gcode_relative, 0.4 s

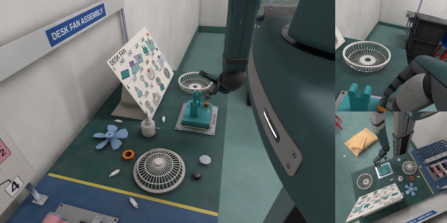R 174 -491 91, 44 -19 -88, -39 -92 0, 0, tips 16 38 124, 17 55 125, 6 44 67. Base. Camera 222 256 608, 13 -77 -63, -99 -14 -4

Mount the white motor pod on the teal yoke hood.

G91 G1 X-0.8 Y0.6 Z45.4 A0.0 B0.0 C0.0 S19.1
M100 (thumb) -0.9 -10.3 0.5
M100 (index) -1.6 10.3 -0.1
M100 (middle) 0.0 -0.1 5.3
